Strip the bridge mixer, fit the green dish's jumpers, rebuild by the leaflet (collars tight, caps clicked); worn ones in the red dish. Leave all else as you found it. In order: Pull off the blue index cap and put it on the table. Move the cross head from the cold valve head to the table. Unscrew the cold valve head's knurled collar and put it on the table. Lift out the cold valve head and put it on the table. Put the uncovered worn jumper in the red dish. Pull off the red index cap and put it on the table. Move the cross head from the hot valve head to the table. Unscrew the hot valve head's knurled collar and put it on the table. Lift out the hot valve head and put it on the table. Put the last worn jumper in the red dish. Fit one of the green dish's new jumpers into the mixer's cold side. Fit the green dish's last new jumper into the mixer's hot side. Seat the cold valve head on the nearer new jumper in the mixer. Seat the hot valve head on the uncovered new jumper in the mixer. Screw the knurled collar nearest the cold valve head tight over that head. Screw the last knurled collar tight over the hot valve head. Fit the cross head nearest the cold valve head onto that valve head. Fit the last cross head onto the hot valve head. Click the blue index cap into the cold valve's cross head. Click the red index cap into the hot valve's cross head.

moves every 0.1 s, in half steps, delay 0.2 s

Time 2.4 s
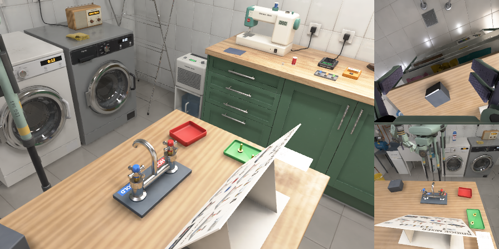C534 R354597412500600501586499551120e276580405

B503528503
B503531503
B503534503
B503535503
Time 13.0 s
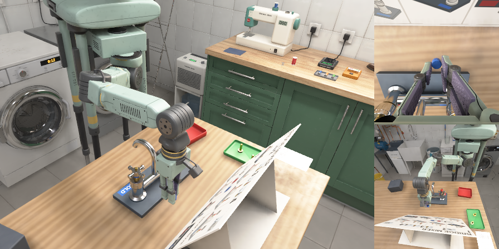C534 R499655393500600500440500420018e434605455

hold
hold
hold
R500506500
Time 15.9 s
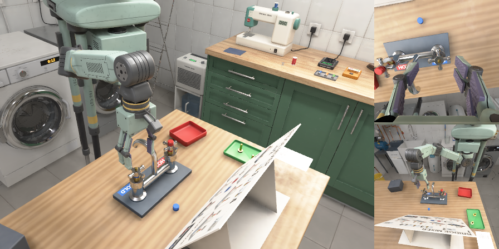C534 R473625400500600499428500431070e417590465

hold
hold
R500516500
R500532500500502502500
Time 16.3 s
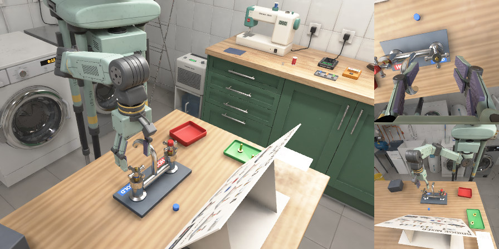C534 R472627400501600500426500432070e414590466

R500538498
R500538500
R500528500
R500518500
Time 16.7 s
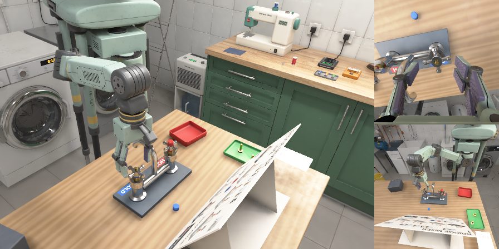C534 R472633400500600500426500433070e412592465

R500508500
hold
hold
R500500500500502500478
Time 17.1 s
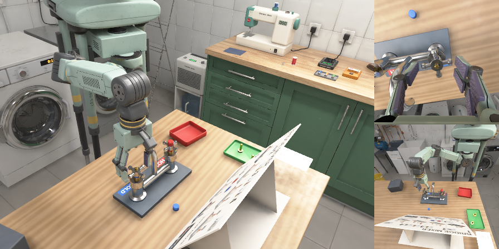C534 R472637400500600500426500433070e411594465

hold
hold
hold
hold
hold
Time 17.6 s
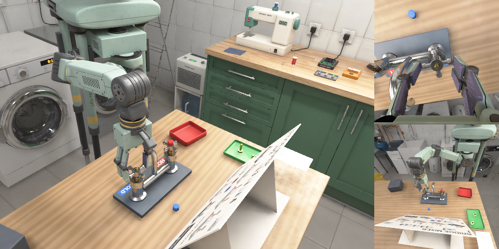C534 R472637400500600500425500434058e411594465

hold
hold
hold
hold
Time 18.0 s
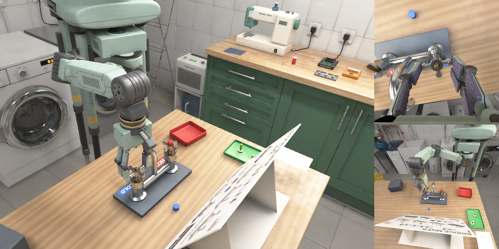C534 R472637400500600500425500434057e411594465

R500484500
R500468500
R500450502
R497444505
R483462513
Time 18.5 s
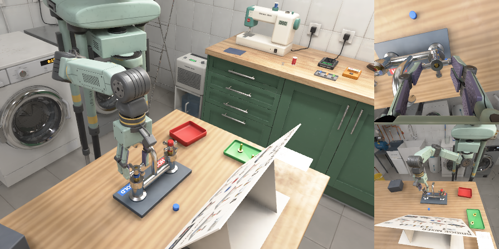C534 R472634400500600500425500434057e412593465

R466492521
R450528531500498500500
R445556537
R444574539
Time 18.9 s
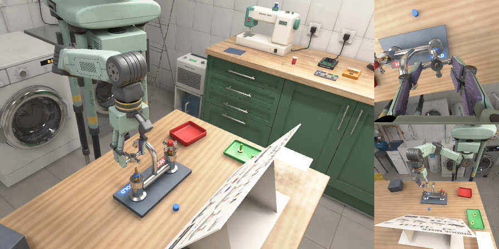C534 R468626403500600500425499434057e410589468

R447580536
R447582536
R451578533
R456568530
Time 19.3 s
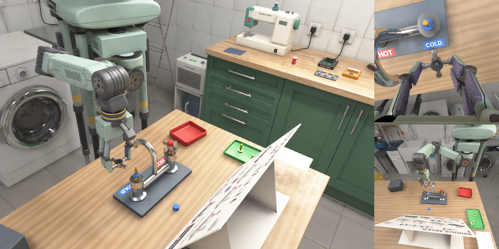C534 R456641411500600499426499433057e393594475

R465554523
R475538517
R486522510
R495510505
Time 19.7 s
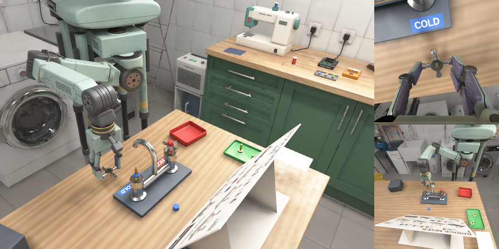C534 R447656418500600500426500433057e382601481

hold
hold
hold
R500506500500498500500
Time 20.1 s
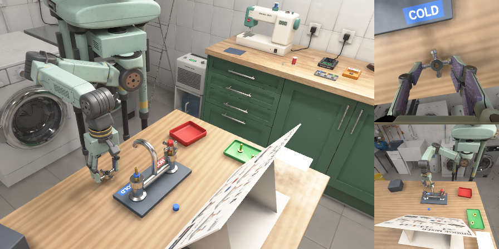C534 R445659419500600500426500433057e380602482

R498514500
R500518500
R500514498
R500510498
R500506500500500500512
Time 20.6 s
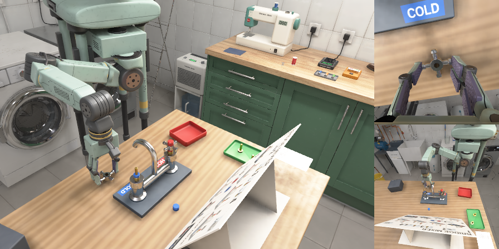C534 R445661419500600500426500432057e380603482

hold
R500502500
hold
hold
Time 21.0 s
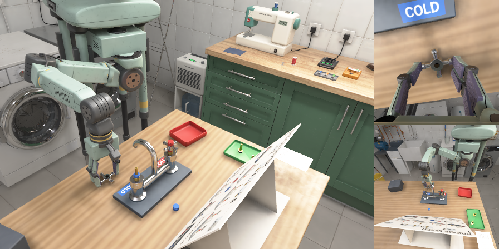C534 R445663419500600500426500432067e380604482

hold
R500484500
R502466500500504500483
R507450496500524500500e512482497
